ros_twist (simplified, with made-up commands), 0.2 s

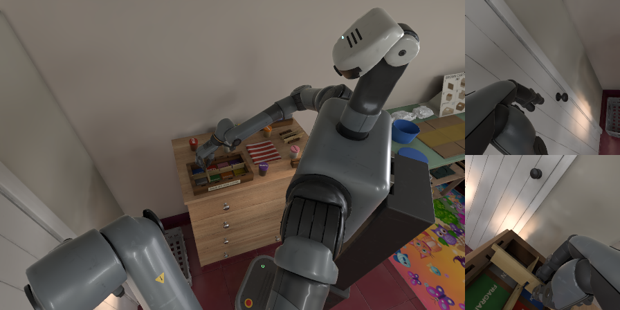R 549 -140 76, 5 6 -100, 65 75 8, 0, tips 17 39 123, 24 54 125, 6 53 124, -13 35 64. L 398 458 457, 0 0 -100, -100 0 0, 96, tips 17 13 122, 29 -106 123, 6 -107 125, -18 -107 121. Base. Camera 116 473 920, 30 -63 -72, -89 -45 2

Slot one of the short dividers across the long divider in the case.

right_twist: {linear: {x: 0.002, y: 0.002, z: -0.023}, angular: {x: -0.02, y: -0.04, z: 0.00}}
right_gripper: {position: 0.000}
right_thumb: {thumb_x: 0.000, thumb_y: 0.000, thumb_z: 0.000}
right_index: {index_x: 0.000, index_y: 0.000, index_z: 0.000}
right_middle: {middle_x: 0.000, middle_y: 0.000, middle_z: 0.000}
right_ring: {ring_x: 0.000, ring_y: 0.000, ring_z: 0.000}
left_twist: {linear: {x: 0.000, y: 0.000, z: 0.000}, angular: {x: 0.00, y: 0.00, z: 0.00}}
left_gripper: {position: 0.096}
left_thumb: {thumb_x: 0.000, thumb_y: 0.000, thumb_z: 0.000}
left_index: {index_x: 0.000, index_y: 0.000, index_z: 0.000}
left_middle: {middle_x: 0.000, middle_y: 0.000, middle_z: 0.000}
left_ring: {ring_x: 0.000, ring_y: 0.000, ring_z: 0.000}
cmd_vel: {linear: {x: 0.000, y: 0.000}, angular: {z: 0.00}}
